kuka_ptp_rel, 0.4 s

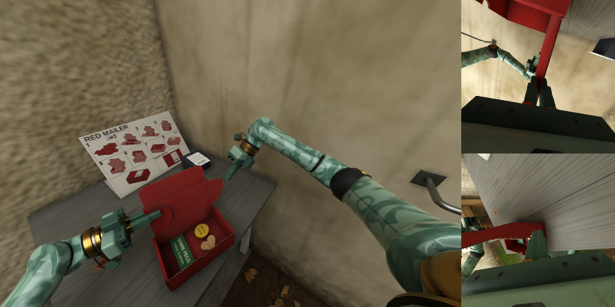R joints 65 44 -45 85 125 -104 50, 554 -220 162, 5 57 -82, 24 -81 -54, 0. L joints 33 28 -31 96 132 -59 126, 501 37 169, 17 -99 0, 98 16 -8, 7. Torso joints 302. Base. Head -26 34. Camera 160 -39 557, 75 -36 -56, -43 -90 0

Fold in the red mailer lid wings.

R: PTP_REL {A1 -4.03, A2 -5.42, A3 4.71, A4 -3.25, A5 1.91, A6 4.18, A7 -5.28}
R: GRIP(0.4)
L: PTP_REL {A1 0.03, A2 -0.08, A3 -0.03, A4 -0.09, A5 -0.06, A6 -0.01, A7 0.00}
L: GRIP(5.1)
